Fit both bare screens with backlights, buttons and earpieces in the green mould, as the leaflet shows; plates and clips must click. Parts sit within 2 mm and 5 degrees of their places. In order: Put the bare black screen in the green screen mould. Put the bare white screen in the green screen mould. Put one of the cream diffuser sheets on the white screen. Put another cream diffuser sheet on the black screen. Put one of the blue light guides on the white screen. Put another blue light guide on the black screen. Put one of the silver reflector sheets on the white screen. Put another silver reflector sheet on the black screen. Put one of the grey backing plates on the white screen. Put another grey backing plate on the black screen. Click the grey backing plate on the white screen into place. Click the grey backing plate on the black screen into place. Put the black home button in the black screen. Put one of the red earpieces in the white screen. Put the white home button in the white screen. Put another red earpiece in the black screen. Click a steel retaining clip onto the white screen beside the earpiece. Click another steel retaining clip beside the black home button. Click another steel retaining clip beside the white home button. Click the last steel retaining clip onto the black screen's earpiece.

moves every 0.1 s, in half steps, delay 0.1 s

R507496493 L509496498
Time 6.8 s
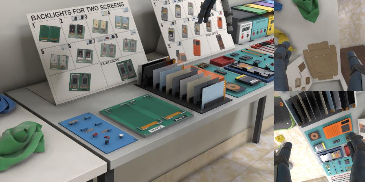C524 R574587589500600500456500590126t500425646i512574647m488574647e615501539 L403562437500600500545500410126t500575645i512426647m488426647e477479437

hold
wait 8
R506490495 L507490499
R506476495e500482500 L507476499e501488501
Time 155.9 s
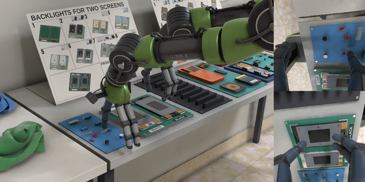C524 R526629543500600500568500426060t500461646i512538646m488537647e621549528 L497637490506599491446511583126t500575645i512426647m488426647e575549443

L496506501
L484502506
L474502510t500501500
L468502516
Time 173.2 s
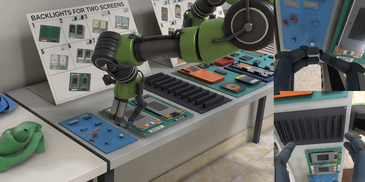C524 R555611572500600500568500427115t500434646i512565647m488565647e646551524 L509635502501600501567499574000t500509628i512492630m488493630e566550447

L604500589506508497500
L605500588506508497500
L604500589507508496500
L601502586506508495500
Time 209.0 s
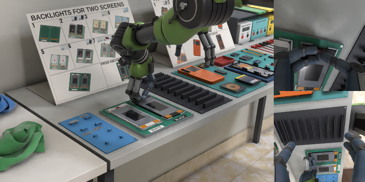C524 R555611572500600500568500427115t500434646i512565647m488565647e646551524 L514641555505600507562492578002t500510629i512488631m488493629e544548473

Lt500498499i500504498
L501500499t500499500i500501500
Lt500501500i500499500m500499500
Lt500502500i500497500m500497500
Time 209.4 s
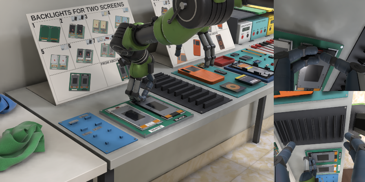C524 R555611572500600500568500427115t500434646i512565647m488565647e646551524 L514641555505600507562491578002t500510630i512488631m488493629e543547473

Lt500504500i500496500m500496500
Lt500505500i500495500m500495500
Lt500505500i500495500m500494501
Lt500503500
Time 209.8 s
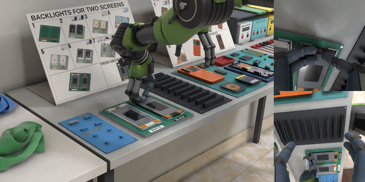C524 R555611572500600500568500427115t500434646i512565647m488565647e646551524 L514641555505600507562492578011t500514629i512485631m488489629e543547473

L501498499i500497500
L501492499
L499484496t500499500i500502500
L488470487t500498499i500502500m500501500
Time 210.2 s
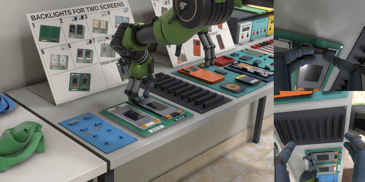C524 R555611572500600500568500427115t500434646i512565647m488565647e646551524 L514641555505600507562492578016t500516630i512481630m488485630e544548473

L473462473500502500500t500496498i500503499m500502499
L445468450499506499500t500499500i500501500m500500501
L421482432500508500500t500501501i500502501m500500501
L403494418500508500500
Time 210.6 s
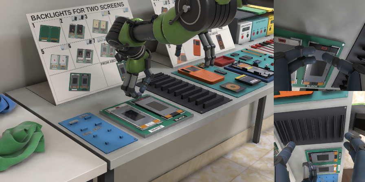C524 R555611572500600500568500427115t500434646i512565647m488565647e646551524 L509636550505600507563491577012t500514629i512484630m488486630e543548469

L399498414500508500500i500501500
L397498412500510500500
L397498412500510500500
L397500412497510500500
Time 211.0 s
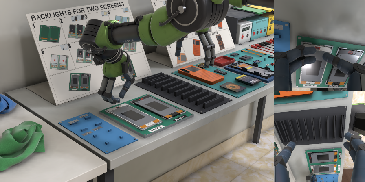C524 R555611572500600500568500427115t500434646i512565647m488565647e646551524 L491635536506600508567490574013t500515630i512485631m488486631e537547468

L397498412497510500500
L400500415497510500500
L407502420499508501500
L429512438499506501500
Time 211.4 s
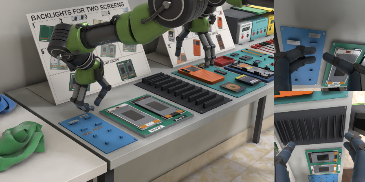C524 R555611572500600500568500427115t500434646i512565647m488565647e646551524 L474636521507600507571490570013t500515630i512485631m488486631e525544469

L454522458499504501500
L480520481
L493510493
hold
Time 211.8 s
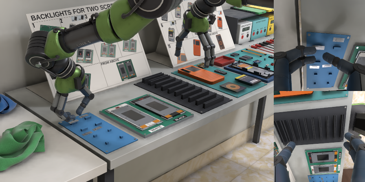C524 R555611572500600500568500427115t500434646i512565647m488565647e646551524 L465639514507600506573491568013t500515630i512485631m488486631e517540469

hold
L504506499
L504514499499498501500
L504518499
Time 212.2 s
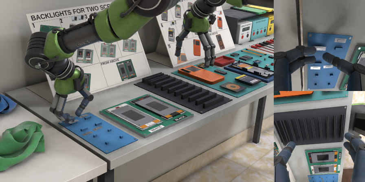C524 R555611572500600500568500427115t500434646i512565647m488565647e646551524 L465639514506600506573491568013t500515630i512485631m488486631e517540470

L503514500
L503510500500498500500
hold
L503502500
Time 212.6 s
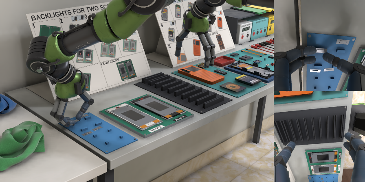C524 R555611572500600500568500427115t500434646i512565647m488565647e646551524 L466642514506600506572492569013t500515630i512485631m488486631e515539471

L501500499
hold
Lt500496500i500504501m500505500
Lt500495500
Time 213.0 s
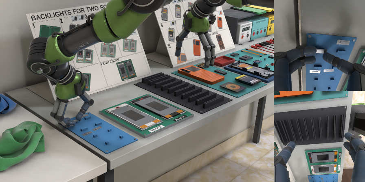C524 R555611572500600500568500427115t500434646i512565647m488565647e646551524 L465642514506600506572492569012t500515630i512486630m488486631e515539471

Lt500495500i500505500m500506499
Lt500499500i500505500m500506500
Li500501500m500505500
Lt500497498i500502499m500500499
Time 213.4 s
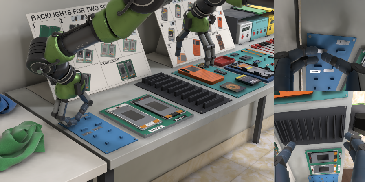C524 R555611572500600500568500427115t500434646i512565647m488565647e646551524 L465642514506600506572492569004t500512630i512489631m488493631e515539471

Lt500495497i500503498m500500498
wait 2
L504492499
L506484500
L512468508
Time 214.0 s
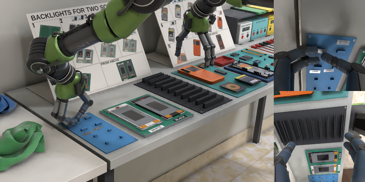C524 R555611572500600500568500427115t500434646i512565647m488565647e646551524 L466642514506600506572492569003t500511629i512488631m488494629e516539470

L525456518
L552460539499502501500
L581474558497502503500
L600490573496502504500
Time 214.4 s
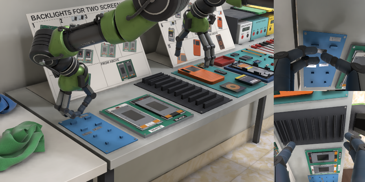C524 R555611572500600500568500427115t500434646i512565647m488565647e646551524 L470636518506600505572492569003t500511629i512488631m488494629e526544469

L606496579497502506500
L603500579498502504500
L596504572498502504500
L573512555
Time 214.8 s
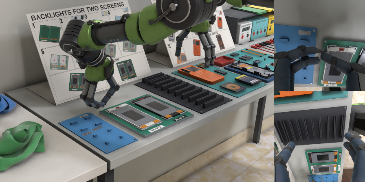C524 R555611572500600500568500427115t500434646i512565647m488565647e646551524 L488635531503600502573496568003t500511629i512488631m488494629e537547469

L549520536
L525518518
hold
Lt500497499i500506497
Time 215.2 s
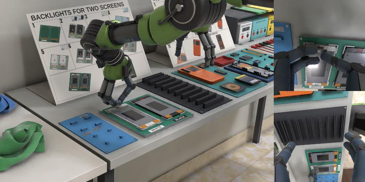C524 R555611572500600500568500427115t500434646i512565647m488565647e646551524 L496638538502600502573497568003t500511629i512488631m488494629e539547470

hold
hold
L500504497500494500500
L500510497501488499500
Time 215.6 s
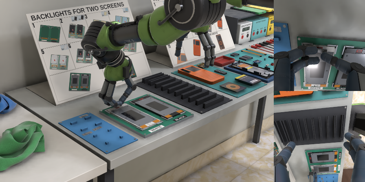C524 R555611572500600500568500427115t500434646i512565647m488565647e646551524 L496639538502600502573497568003t500512630i512488631m488494629e539547470

L500514497501488499500
L500514500
L500514500
L500516500
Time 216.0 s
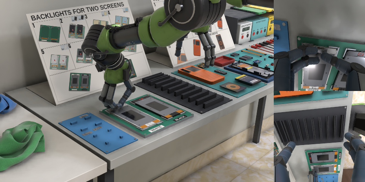C524 R555611572500600500568500427115t500434646i512565647m488565647e646551524 L496641538503600503569496572003t500512630i512488631m488494629e538547470

L503520497
L503526497
L503526497
L502526496t500496499i500505499
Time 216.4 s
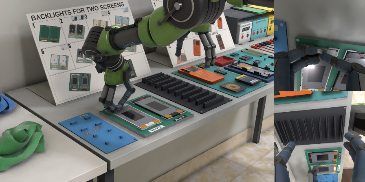C524 R555610572500600500568500427115t500434646i512565647m488565647e646550524 L496642538502600504569496572003t500511628i512487630m488494629e537547471

L502526496497500500500
L502522496
L500514494
L500504494t500498500i500504500
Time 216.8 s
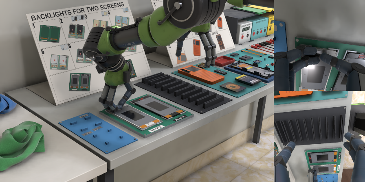C524 R556610572500600500568500427115t500434646i512565647m488565647e646551524 L496642538502600503569496572003t500510627i512486629m488494629e538547471

L500498494t500499500i500502500
L502496496t500501500i500499500m500499500
L502496496t500502499i500497499m500497500
L502494496t500503500i500496500m500496500
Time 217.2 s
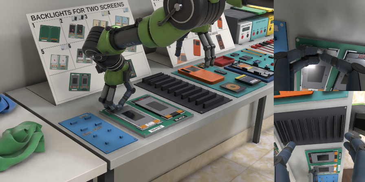C524 R555611572500600500568500427115t500434646i512565647m488565647e646551524 L496642538502600502569497572005t500512628i512487629m488494629e538547470

L503488497i500498500
L502480496t500501501i500502501m500495501
L492468483t500501501i500502501m500495501
L482462462501502499500t500501501
